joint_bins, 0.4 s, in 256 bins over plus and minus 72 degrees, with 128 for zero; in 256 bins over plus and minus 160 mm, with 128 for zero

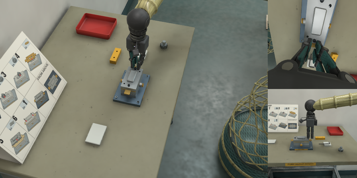R joints 117 18 64 82 117 78 -8, 830 11 98, 1 0 -100, 89 -46 1, 14. Torso joints 505. Camera 931 1039 1132, -6 -65 -76, -100 8 0

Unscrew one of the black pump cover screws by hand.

134 124 119 130 136 122 188 0 127
